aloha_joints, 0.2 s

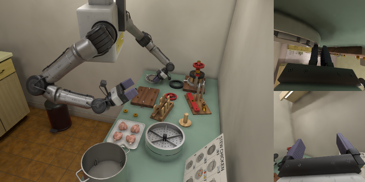R joints -59 10 25 139 -8 44 35, 199 -324 1256, 82 28 49, 28 -96 9, 94. L joints 29 47 -69 57 88 -89 20, 301 443 859, -68 -21 -70, 30 -95 0, 12. Torso joints 665. Base. Camera 308 -1129 1757, -9 84 -54, 99 11 0
[0.513, 0.828, -1.205, 0.992, 1.540, -1.557, 0.347, 0.13, -1.029, 0.176, 0.440, 2.431, -0.145, 0.762, 0.616, 1.00, 0.665, 0.000, 0.000, 0.000]

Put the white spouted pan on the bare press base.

[0.511, 0.822, -1.205, 0.979, 1.538, -1.554, 0.340, 0.13, -1.029, 0.176, 0.440, 2.431, -0.145, 0.762, 0.615, 1.00, 0.665, 0.000, 0.000, 0.000]
